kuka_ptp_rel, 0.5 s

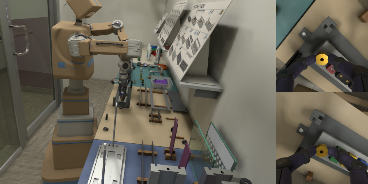R joints 99 21 -112 120 -71 -6 85, 315 -179 53, 4 -2 -100, -22 98 -3, 17, tips 0 -17 145, 0 16 146. L joints 108 -1 -128 91 -52 16 -57, 389 94 53, 0 1 -100, 51 -86 -1, 17, tips 0 17 146, 0 -17 146. Torso joints 472. Base. Camera 76 -1330 627, 26 88 -40, 96 -24 12

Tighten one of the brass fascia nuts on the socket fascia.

R: PTP_REL {A1 0.60, A2 0.33, A3 -0.69, A4 0.29, A5 1.04, A6 0.22, A7 46.39}
R: GRIP(1.7)
L: PTP_REL {A1 0.54, A2 0.10, A3 -0.74, A4 0.58, A5 1.14, A6 0.01, A7 -57.42}
L: GRIP(2.3)
